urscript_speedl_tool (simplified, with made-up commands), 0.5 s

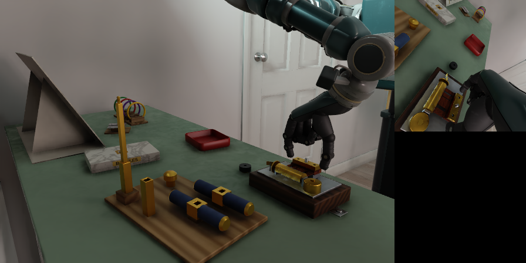R 210 231 574, 0 100 -1, -56 1 83, 42, tips 15 8 124, 15 85 125, 6 44 74, -10 41 66, -22 39 60. Base. Camera 1143, -1 29 96, 100 2 0

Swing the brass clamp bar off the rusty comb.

speedl(in_tool([-0.001, 0.000, 0.013, 0.00, 0.00, 0.00]), a=5)
rq_move(173)
set_thumb([0.000, 0.004, 0.000])
set_index([0.000, -0.005, 0.000])
set_middle([0.002, 0.000, 0.001])
set_ring([0.000, -0.002, 0.000])
set_little([0.000, 0.000, 0.000])
set_base([0.000, 0.000, 0.000])
